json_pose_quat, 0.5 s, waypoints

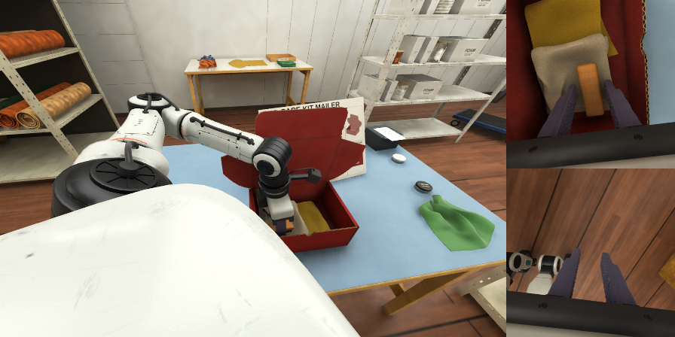R 402 -362 161, 0 0 -100, -5 -100 0, 35. L 326 299 39, 15 -2 -99, -36 -93 -4, 46. Base. Head 60 40. Camera 112 74 506, 38 66 -64, 87 -50 0
{"right": {"position": [0.402, -0.362, 0.161], "rotation": [0.000, -1.000, 0.026, -0.001], "gripper": 0.035}, "left": {"position": [0.326, 0.299, 0.039], "rotation": [0.005, -0.980, 0.183, -0.074], "gripper": 0.046}, "base": [0.000, 0.000, 0.000], "head": [1.050, 0.699]}

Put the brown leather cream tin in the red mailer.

{"right": {"position": [0.401, -0.362, 0.161]}, "left": {"position": [0.311, 0.297, 0.119], "rotation": [0.026, -0.984, 0.177, -0.002]}}
